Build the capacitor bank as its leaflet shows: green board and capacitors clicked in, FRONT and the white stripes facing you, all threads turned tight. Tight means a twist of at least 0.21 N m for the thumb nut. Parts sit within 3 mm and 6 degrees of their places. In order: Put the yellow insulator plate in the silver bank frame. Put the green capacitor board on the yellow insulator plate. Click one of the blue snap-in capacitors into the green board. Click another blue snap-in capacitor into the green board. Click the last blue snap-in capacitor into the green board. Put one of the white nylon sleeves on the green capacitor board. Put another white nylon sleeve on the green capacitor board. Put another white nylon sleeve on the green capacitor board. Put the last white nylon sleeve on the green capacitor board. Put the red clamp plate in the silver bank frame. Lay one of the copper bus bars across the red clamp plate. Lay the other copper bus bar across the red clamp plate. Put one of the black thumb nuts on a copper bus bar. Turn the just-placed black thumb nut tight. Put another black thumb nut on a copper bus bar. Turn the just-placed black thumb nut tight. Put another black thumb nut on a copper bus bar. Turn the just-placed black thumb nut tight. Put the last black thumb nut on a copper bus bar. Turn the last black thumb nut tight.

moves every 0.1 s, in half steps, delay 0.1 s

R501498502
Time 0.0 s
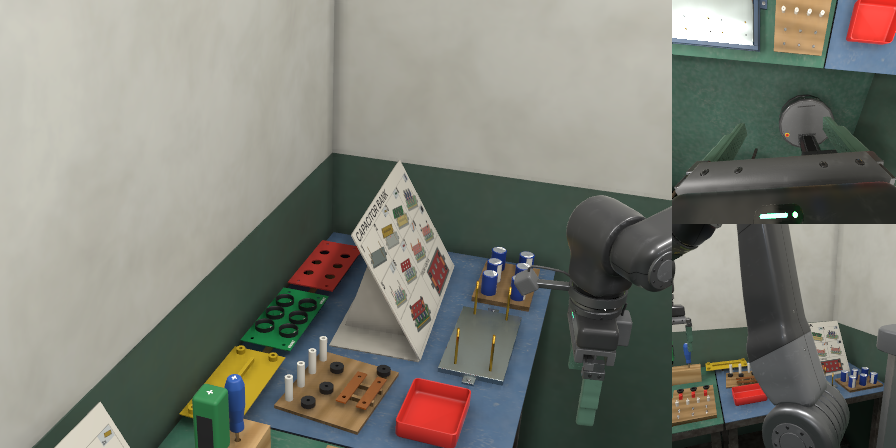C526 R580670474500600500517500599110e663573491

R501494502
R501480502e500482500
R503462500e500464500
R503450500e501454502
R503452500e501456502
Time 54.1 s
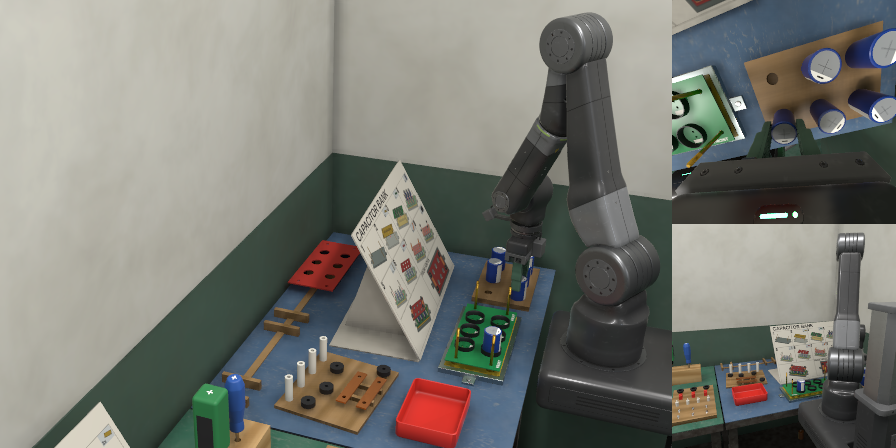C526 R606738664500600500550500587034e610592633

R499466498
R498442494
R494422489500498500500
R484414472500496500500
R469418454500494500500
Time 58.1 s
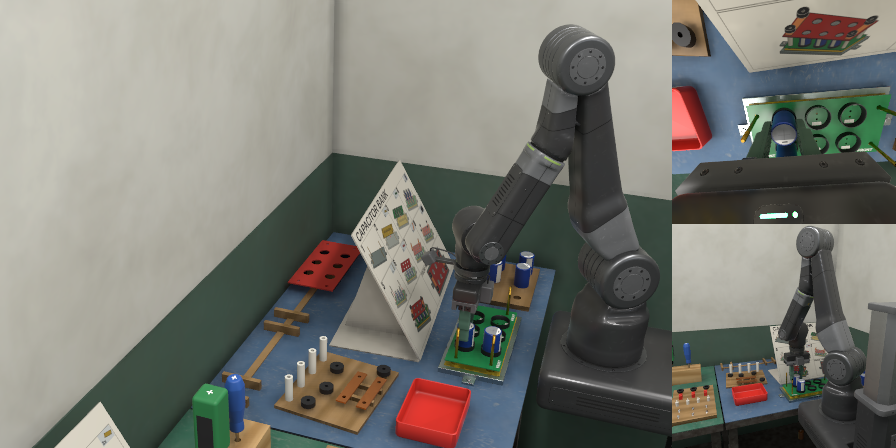C526 R567735608500600500533500594034e600590597

hold
hold
R503500501
R501498502
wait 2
R502498499500500500510
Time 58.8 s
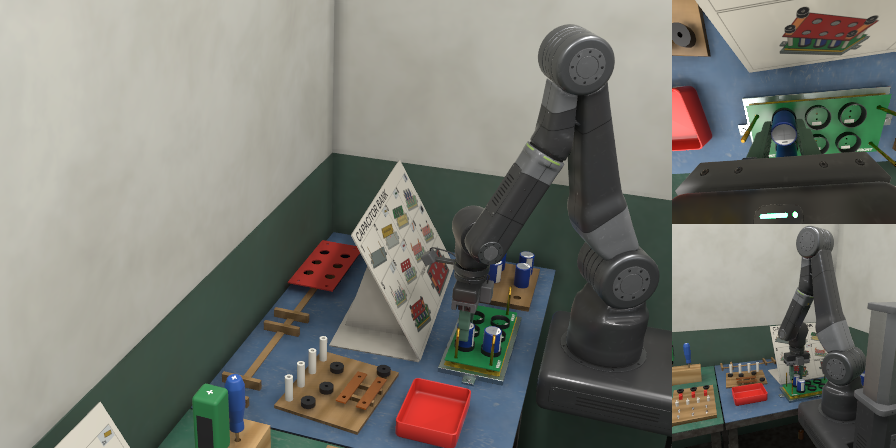C526 R567735608500600500533500594034e600590597

R502498499500500500509
hold
hold
hold
R501500502
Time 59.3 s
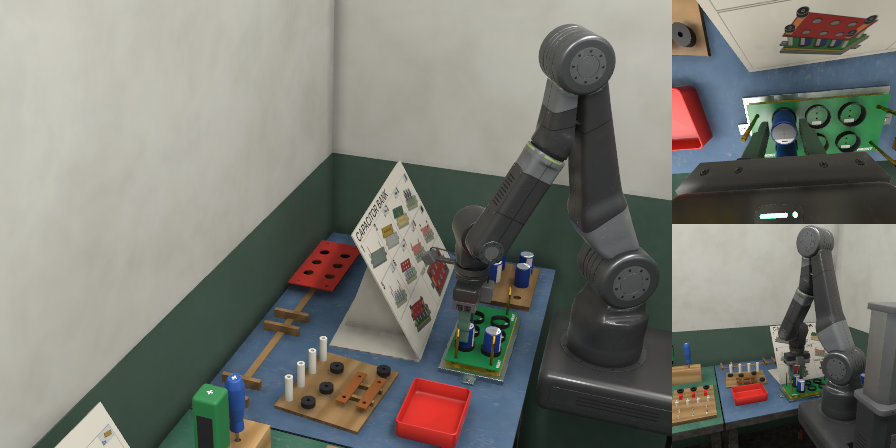C526 R567734608500600500533500594043e600590597

hold
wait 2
R500476500
R504452505500502500508
R513438530500510500500
R522438556500518500500
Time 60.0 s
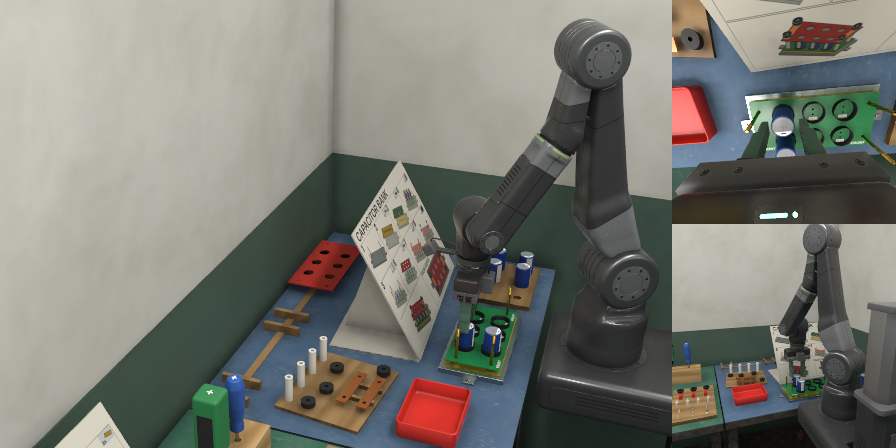C526 R568728610500600500535500594043e607588598

R529452581500522500500
R536470596500522500500
R538484603502522499500
R540492607502524499500
R540498607502524499500
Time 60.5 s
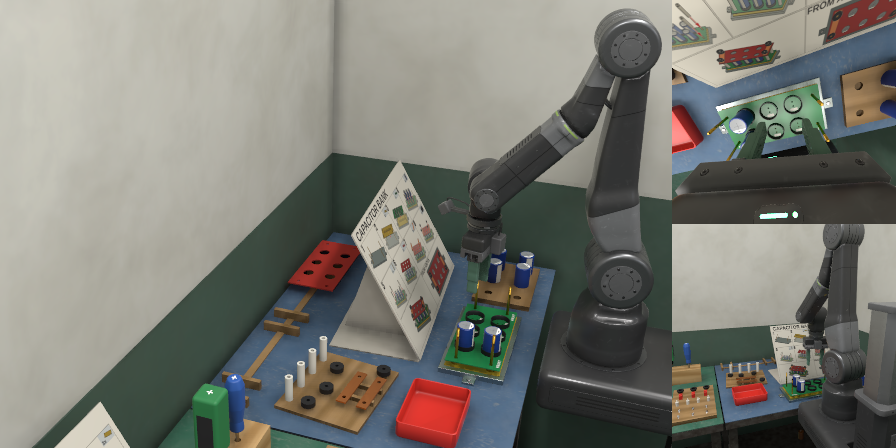C526 R576718633499600499552501585051e623585604

R540502607502522499500
R539504605501522497500
R539508605501524497500
R539514605502524499500
R539518605502524499500
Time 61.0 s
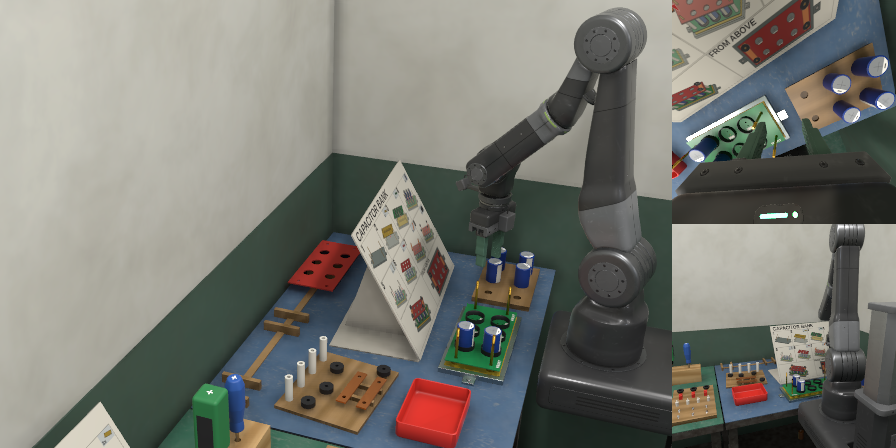C526 R587719660500600499570501572051e619586614

R538522601502522499500
R534528592502520499500
R524534568502516499500
R514534540502510499500
R505522515
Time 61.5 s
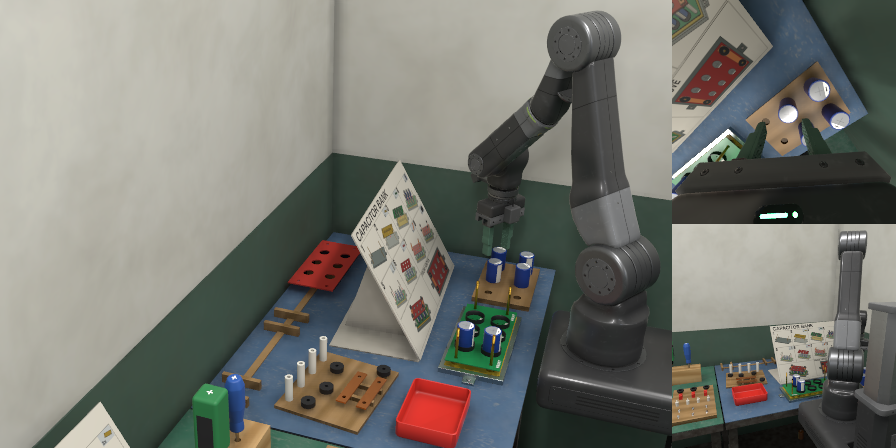C526 R595726683499600499581501559051e613591632

R503508503502502499500
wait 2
R499498498
hold
R499498498
R499498498
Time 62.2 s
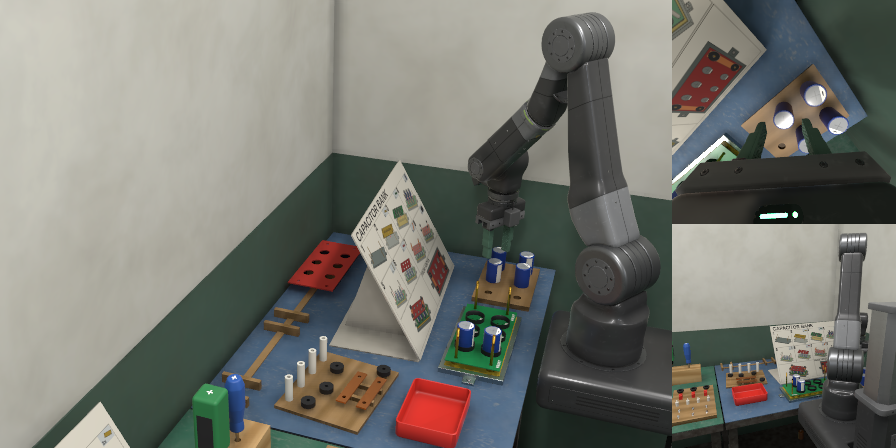C526 R595728684500600500582500557051e611592635

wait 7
R501500497
hold
hold
hold
R501516497
R501534497500498500500
R501542497
R500540500
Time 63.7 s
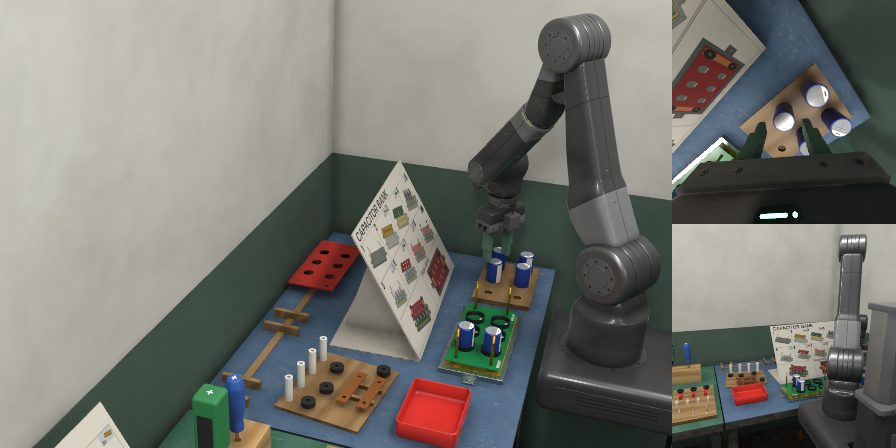C526 R596731683500600500582500558051e610593637

R501528497
R501514497
hold
R500500500
R500500500500500500460
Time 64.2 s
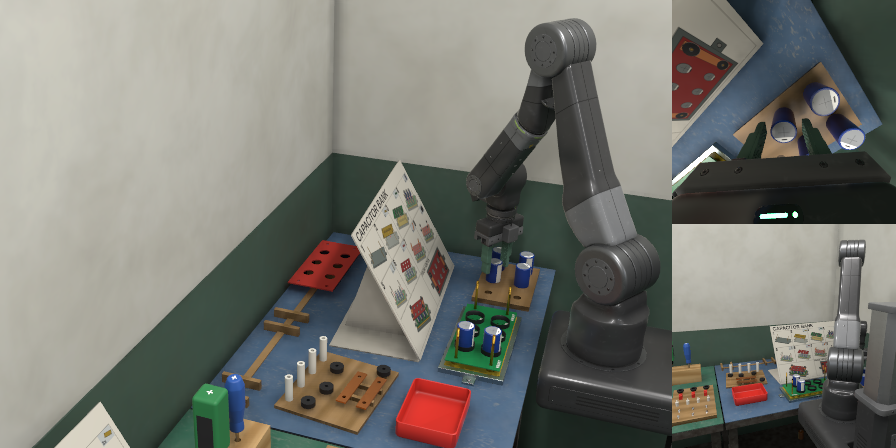C526 R596738683500600500581501558051e606596643

R499500498500500500460
R499500498500500500460
hold
R502498499502500499466
hold
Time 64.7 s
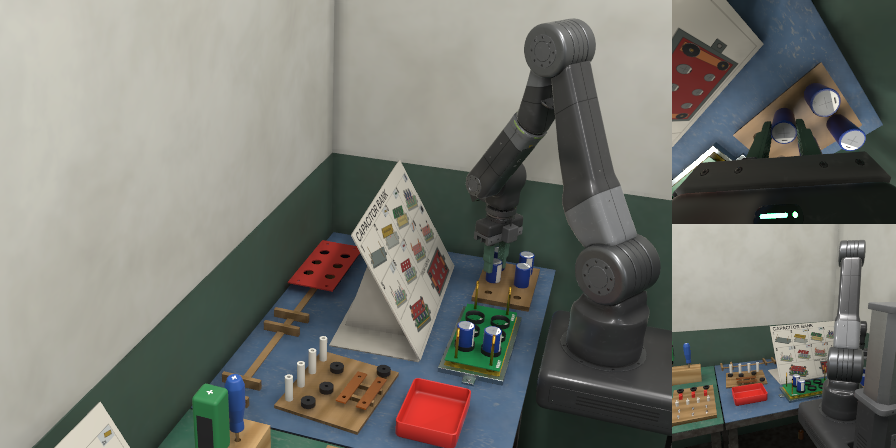C526 R595738684500600499581501558034e606597643

R501498497500500500500
hold
hold
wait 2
R499482498
R499464496500496500500
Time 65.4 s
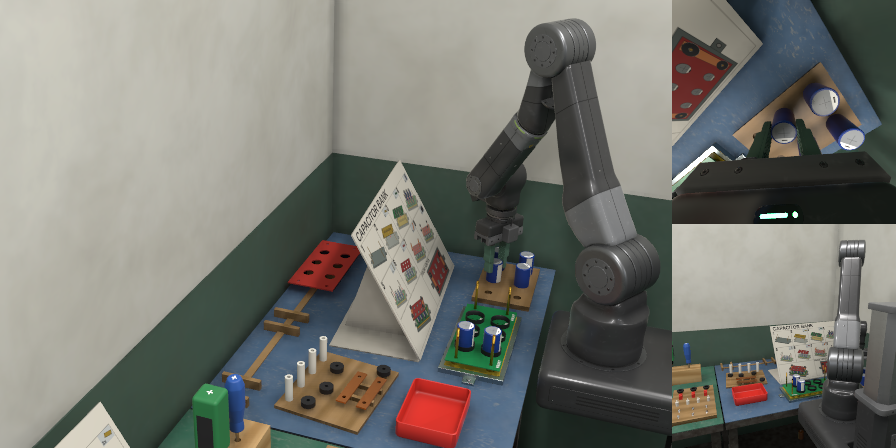C526 R596738683500600500581500558034e606597643

R498440484500490500500
R497424467500484500500
R492418441500480500500
R489426421500478500500
R486440405500478500500
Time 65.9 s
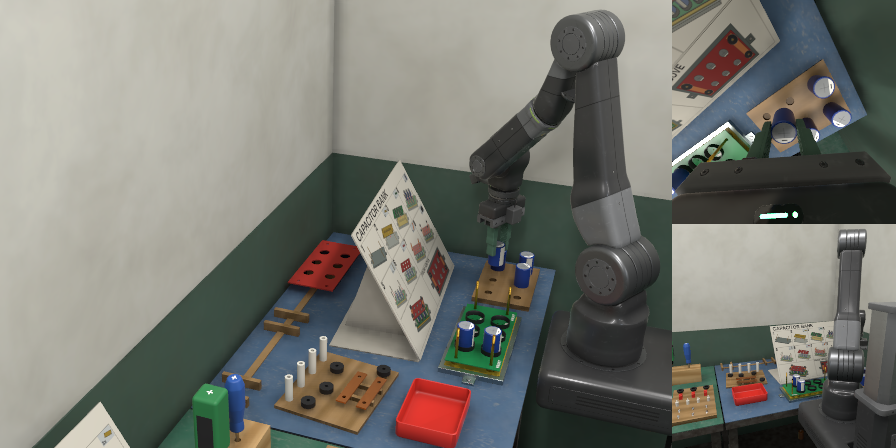C526 R595722677500600500575500566034e616589626

R485454397500478500500
R485468391498478501500
R484478387498478501500
R484492387498476501500
R484504387498476501500
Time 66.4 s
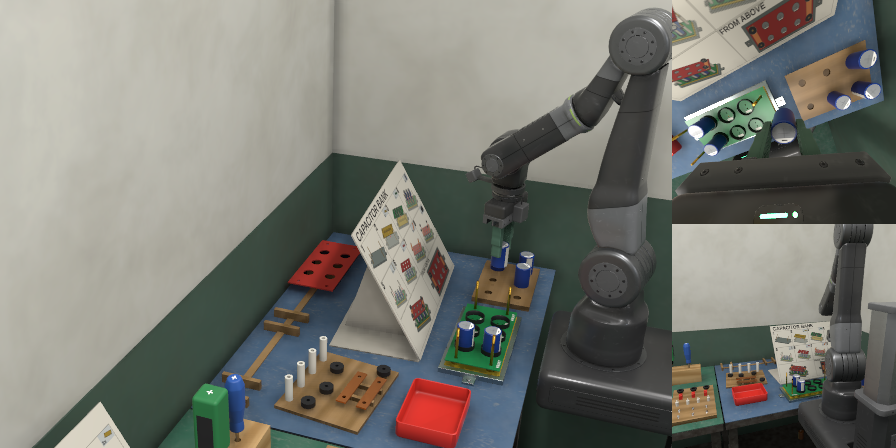C526 R590711650500600501560499580034e633584604

R482518390498478501500
R482534394498478501500
R485556410497478499500
R488572430497480499500
R491568457498484501500
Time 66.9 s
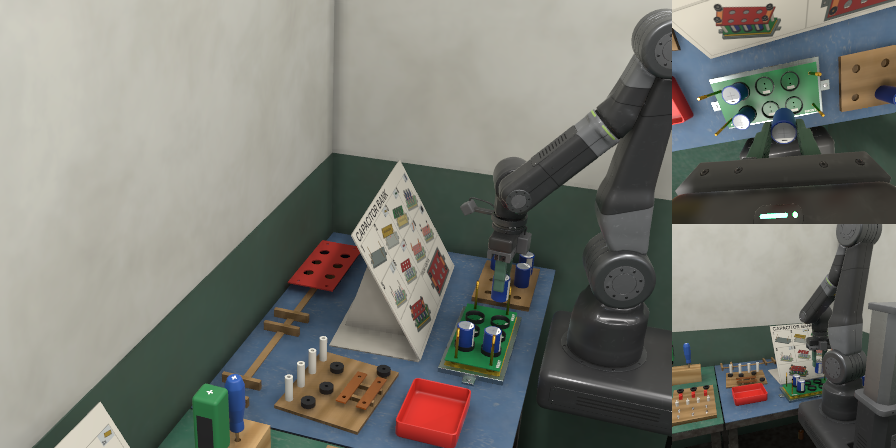C526 R586717623500600501542499591034e637584602

R496552478498490501500
R500528494
R502510499
hold
R500500500
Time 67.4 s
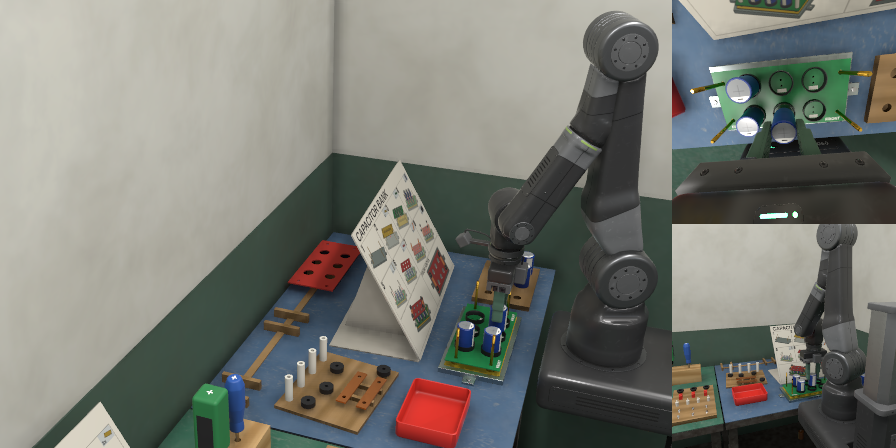C526 R585728617500600500534500594034e619585602

hold
R500508500
R500516500
R498518501
R500518500
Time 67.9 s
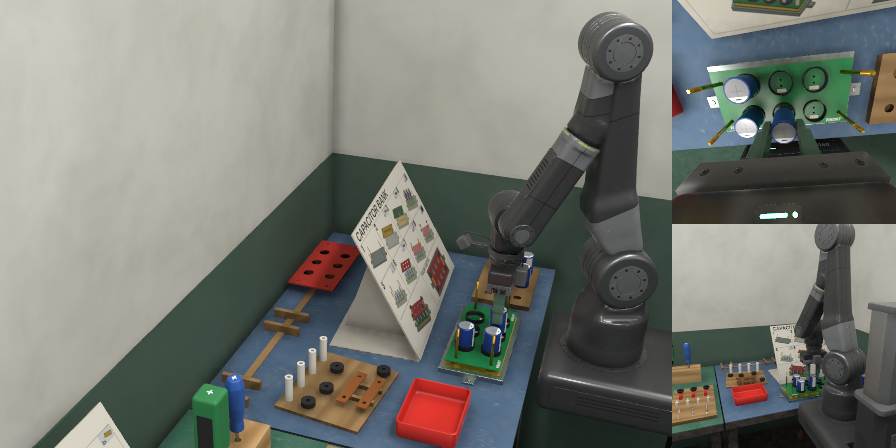C526 R585730617500600500534500594034e616586601

R500516500
R500516500
R500518500
R500526500
R500528500500500500500
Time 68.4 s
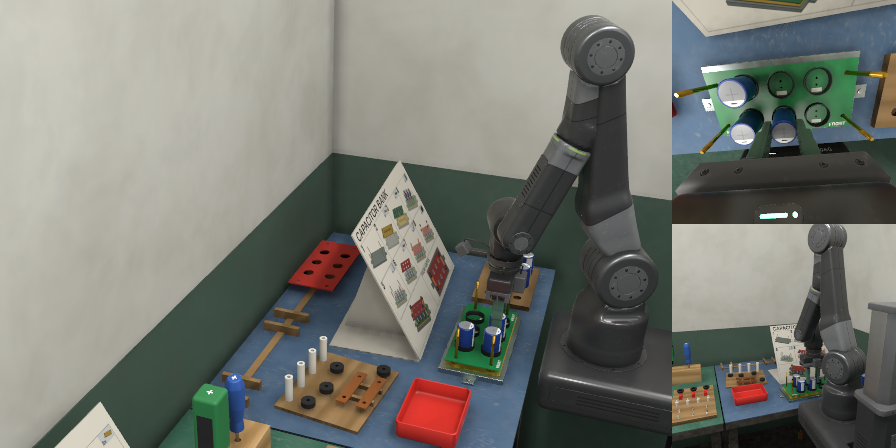C526 R585734617500600500534500594034e609587601

R500528500
R500530500
hold
R500518500
R500508500
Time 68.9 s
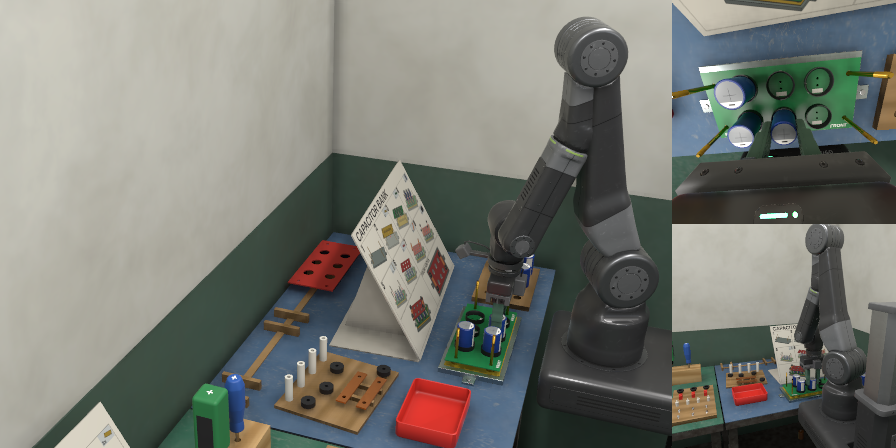C526 R585735617499600500534500594034e607588601

R500504500
R500498500
hold
hold
hold
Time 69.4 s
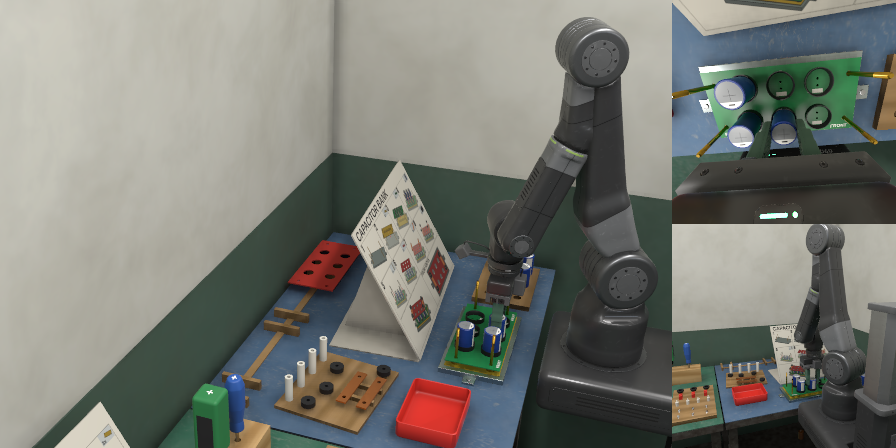C526 R585735617500600500534500594034e607588601

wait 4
R500498500500500500510
R500498500500500500509
hold
hold
hold
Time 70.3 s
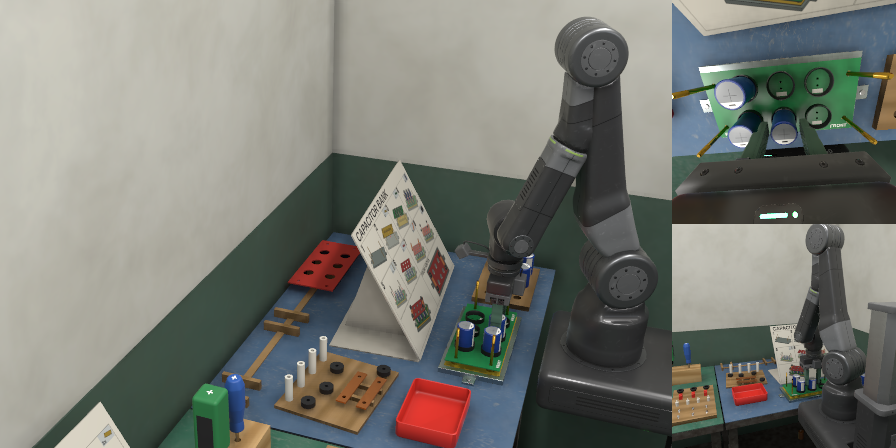C526 R585735617500600500534500594044e607588601

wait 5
R501500502
hold
hold
hold
R502478499
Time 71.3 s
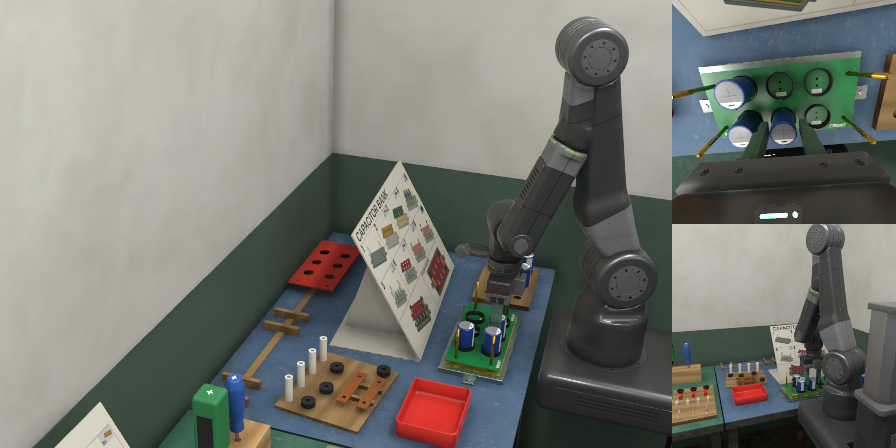C526 R585735617500600500534500594043e607588601

R503454503500498500508
R513436525500488500500
R522434552500476500500
R531448576500468500500
R539468592500464500500
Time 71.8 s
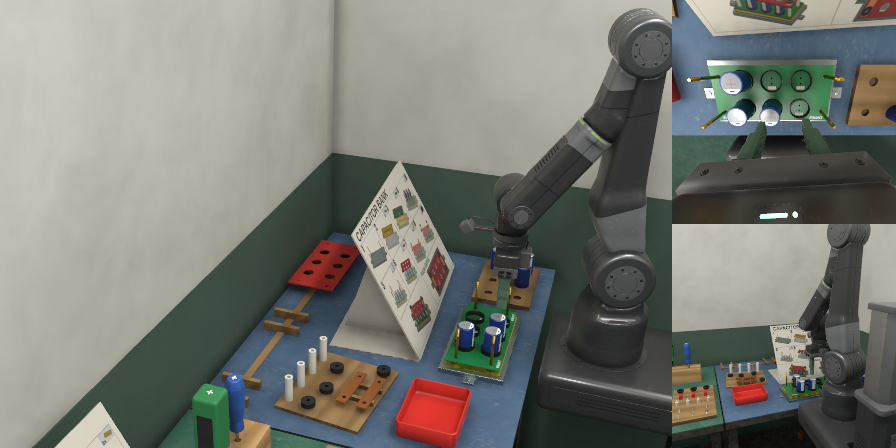C526 R588721624499600500523500597051e629584603

R541484600501464497500
R543494604501464497500
R543500604502464499500
R543506604502464499500
R543512604502464499500
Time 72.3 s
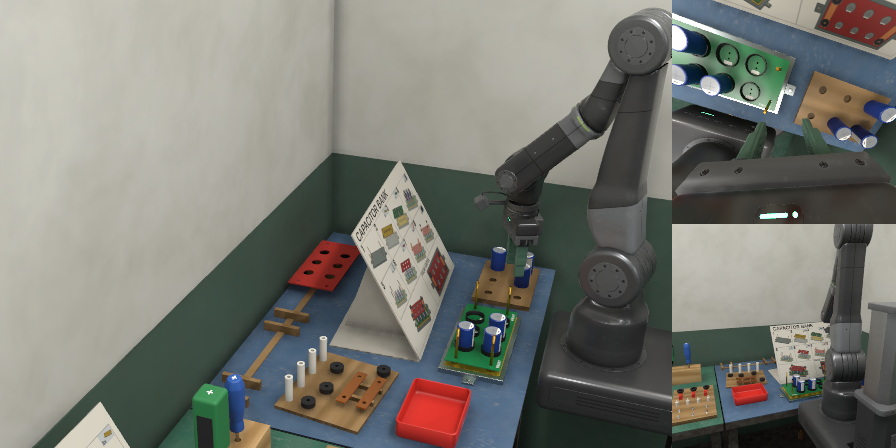C526 R599718650499600499490501600051e631584605

R543516604502464499500
R541524600504466499500
R538530589504468499500
R526536563501476497500
R515536537501486497500
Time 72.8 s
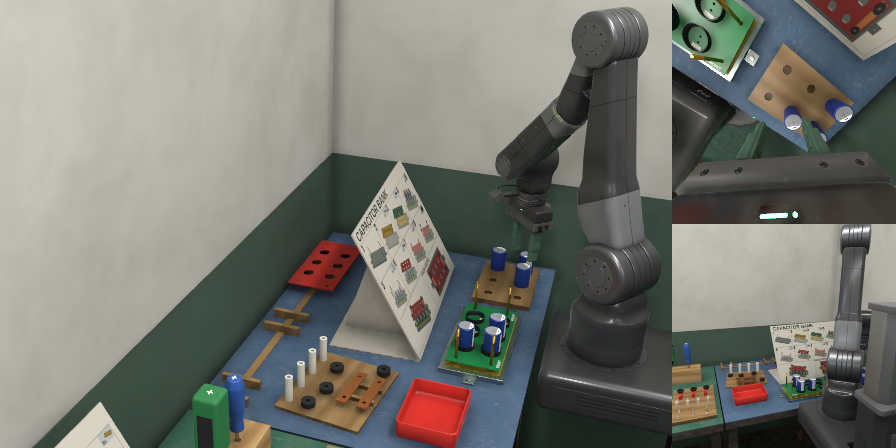C526 R610724675499600499461500592051e622587624

R507524514502492499500
hold
hold
hold
R500500500
hold
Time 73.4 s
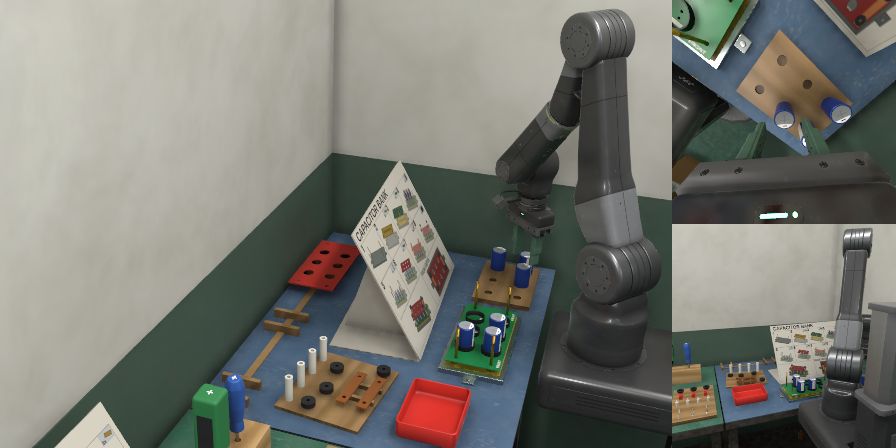C526 R611728678500600500456500590051e619589631

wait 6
R499498498
hold
hold
R499500498
hold
R499502498
R499516498500502500500
R500532500500504500500
R500542500
R500540500
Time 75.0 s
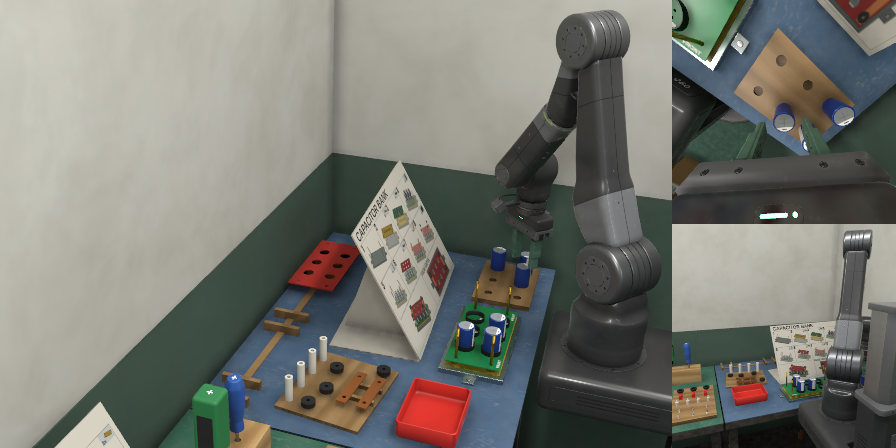C526 R611731678500600500457500590051e617591635

R499526498
R501514497
hold
R499502498
hold
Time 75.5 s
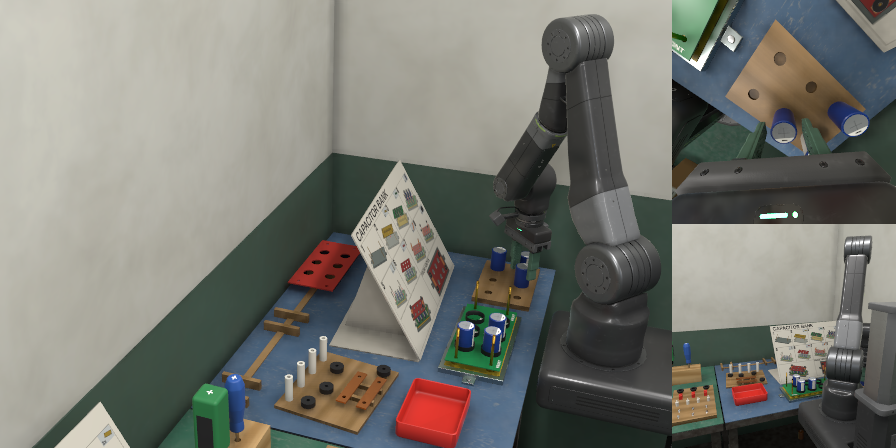C526 R611738678500600500458500591051e613594641

R499500498500500500460
R501498497500500500460
R502498499500500500460
hold
R499500498500500500460
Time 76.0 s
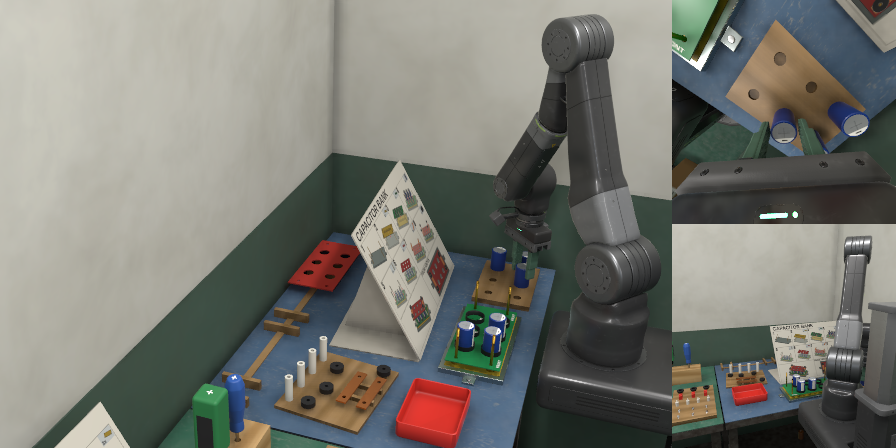C526 R611738678500600500458500591034e613594641

R499500498
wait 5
R499484498500502500500
R499464496500504500500
R490438484500512500500
R481422469500522500500
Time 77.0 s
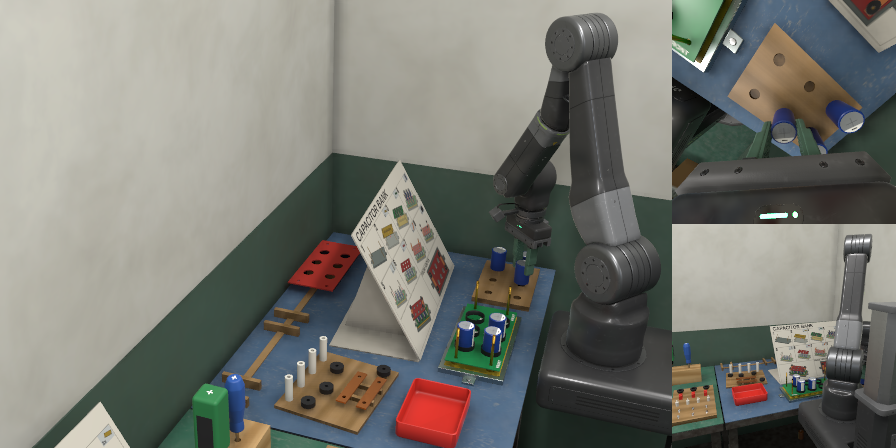C526 R611734678500600500459500591034e615592638

R467422448500528500500
R454432429500530500500
R445448416500530500500
R440460409500530500500
R438472407498532501500
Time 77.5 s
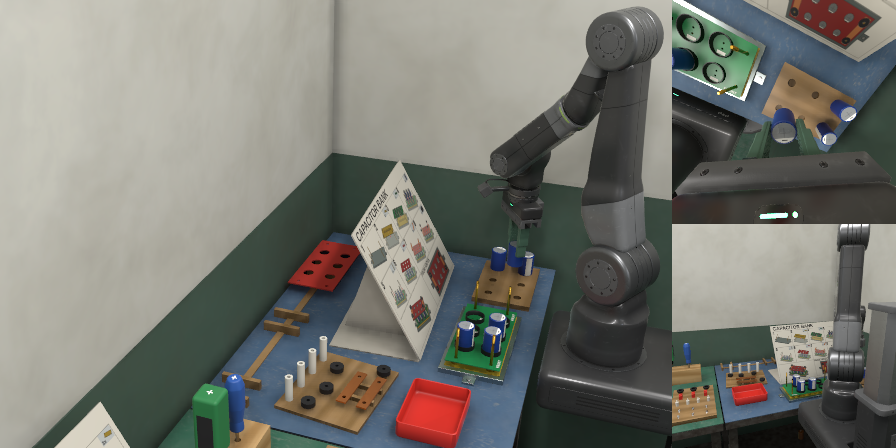C526 R601716664500600501482499598034e626585612

R435482406498532501500
R435492404498530501500
R435502404499530503500
R435512404499532503500
R438524407498532501500
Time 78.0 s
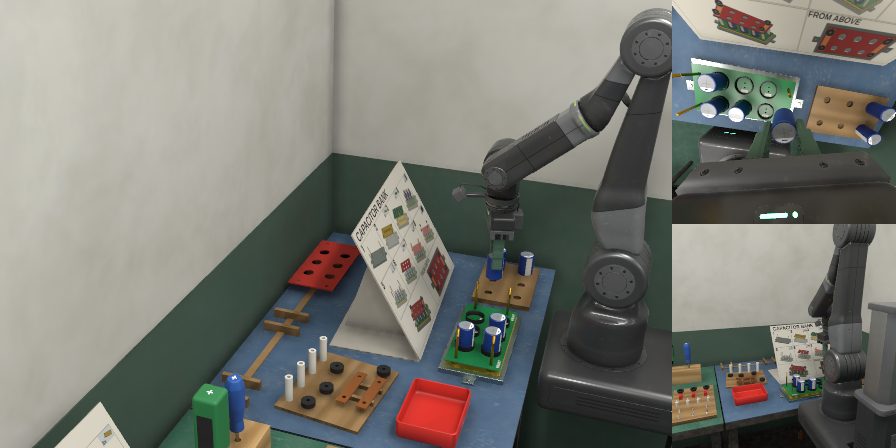C526 R584712639501600501511499599034e634584603

R447548421498530501500
R460566442496526501500
R478566467498516501500
R492554488
R499532498
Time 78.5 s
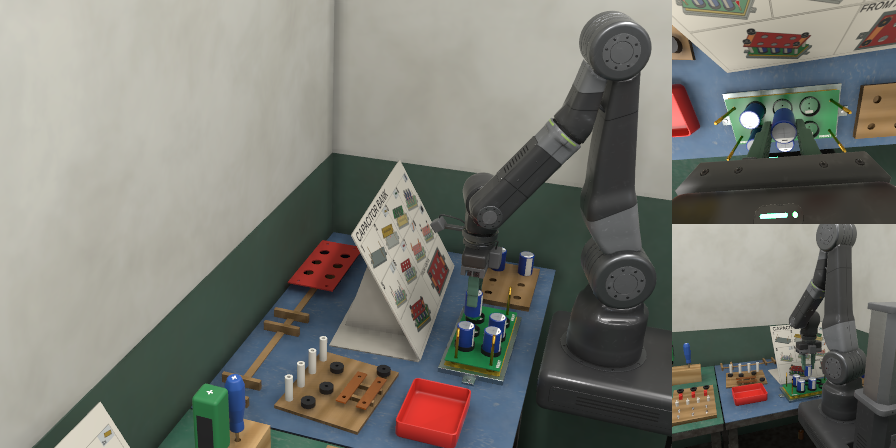C526 R572724621501600500534499594034e615586603

hold
hold
hold
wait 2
R501500502
hold
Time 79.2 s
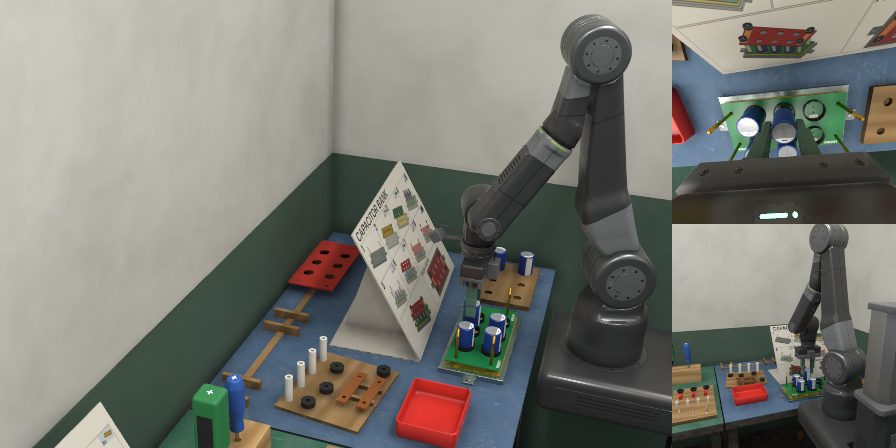C526 R572728621500600500535500594034e610587603

hold
hold
R500506500
R500514500
R502518499
R502518499
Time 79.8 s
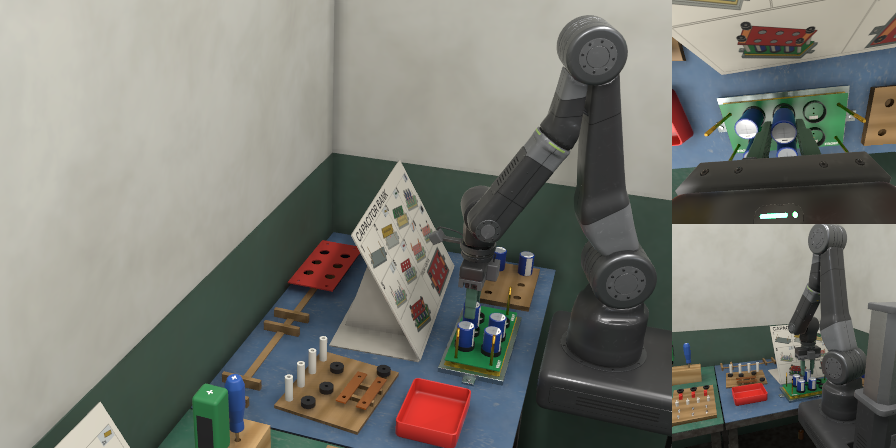C526 R572730621501600500534500594034e607588603

R500516500
R500516500
R501520502
R501526502
R500528500
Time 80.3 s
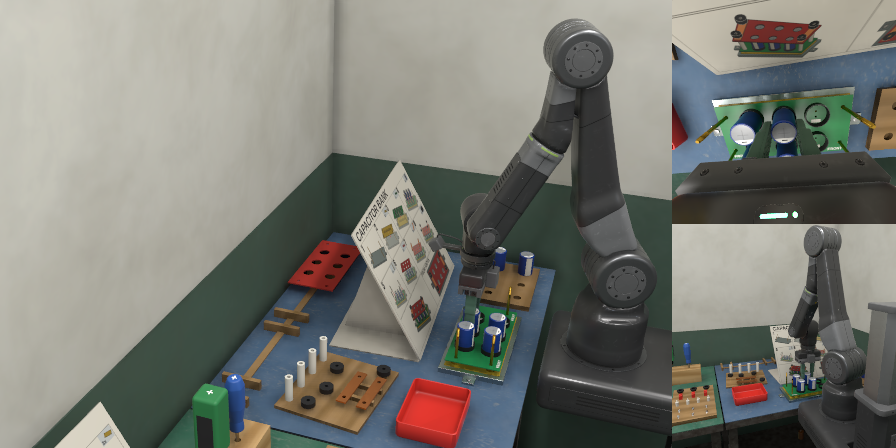C526 R572734621500600500534500594034e602589604

R500530500500500500500
hold
hold
R500518500
R502510499
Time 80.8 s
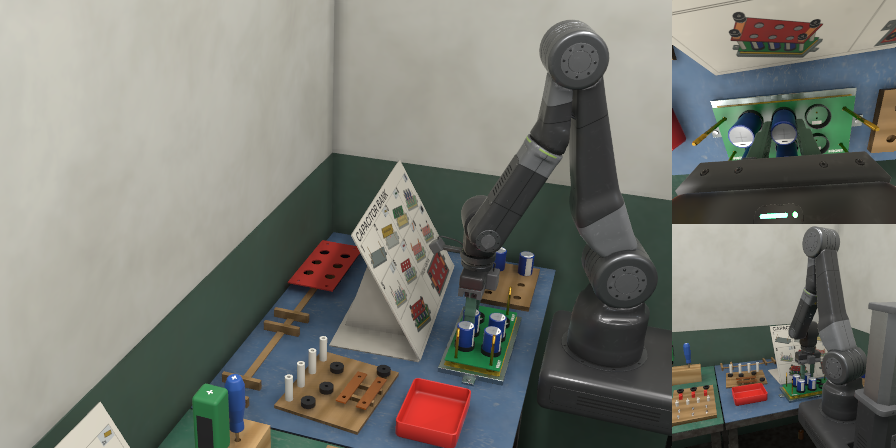C526 R572735621499600500534500594034e600590604

R502504499
R500500500
hold
hold
R500498500
